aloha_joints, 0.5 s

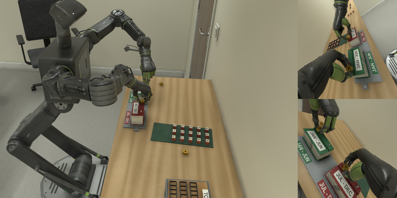R joints 111 40 -109 134 56 -61 80, 401 -55 93, 6 4 -100, 89 45 7, 17, tips 15 31 124, 24 64 125, 6 61 124, -10 43 56, -22 42 51. L joints 118 58 -121 119 117 -40 -26, 402 136 94, 1 -7 -100, -30 95 -7, 17, tips 15 -30 124, 24 -62 126, 6 -61 125, -10 -42 56, -22 -42 51. Torso joints 358. Base. Camera 469 -1238 880, -2 84 -55, 100 5 3
[2.056, 1.018, -2.103, 2.079, 2.047, -0.690, -0.459, 0.17, 0.015, -0.030, 0.124, 0.024, -0.062, 0.126, 0.006, -0.061, 0.125, -0.010, -0.042, 0.056, -0.022, -0.042, 0.051, 1.945, 0.693, -1.909, 2.331, 0.983, -1.060, 1.392, 0.17, 0.015, 0.031, 0.124, 0.024, 0.064, 0.125, 0.006, 0.061, 0.124, -0.010, 0.043, 0.056, -0.022, 0.042, 0.051, 0.358, 0.000, 0.000, 0.000]

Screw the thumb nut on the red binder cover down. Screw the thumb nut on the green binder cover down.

[1.724, 0.769, -1.744, 1.631, 2.398, -1.405, -1.470, 0.02, 0.017, -0.051, 0.117, 0.022, -0.048, 0.121, 0.006, -0.053, 0.121, -0.010, -0.041, 0.057, -0.021, -0.041, 0.051, 1.932, 0.281, -1.846, 2.165, 1.248, -1.741, 2.336, 0.02, 0.019, 0.049, 0.118, 0.022, 0.054, 0.121, 0.006, 0.055, 0.121, -0.010, 0.042, 0.056, -0.021, 0.042, 0.051, 0.358, 0.000, 0.000, 0.000]
